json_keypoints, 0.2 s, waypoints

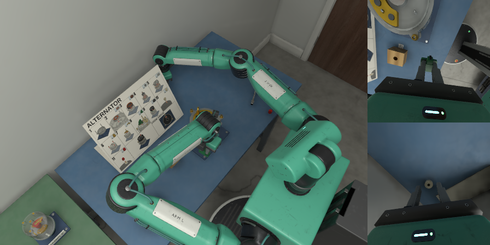R 800 -290 46, 0 0 -100, -84 54 0, 42. L 398 -39 173, 0 0 -100, -100 -1 0, 17. Camera 146 429 1306, 30 -40 -87, -82 -58 -2
{"right": {"points": [800.2, -290.0, 166.2, 826.2, -306.4, 46.1, 774.0, -273.0, 46.2]}, "left": {"points": [397.7, -38.6, 293.3, 379.3, -38.9, 173.3, 416.0, -38.4, 173.3]}}

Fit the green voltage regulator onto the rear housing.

{"right": {"points": [799.9, -290.0, 166.4, 826.0, -306.4, 46.3, 773.8, -272.9, 46.4]}, "left": {"points": [406.6, -62.1, 314.4, 396.9, -65.4, 194.4, 415.7, -58.4, 194.4]}}
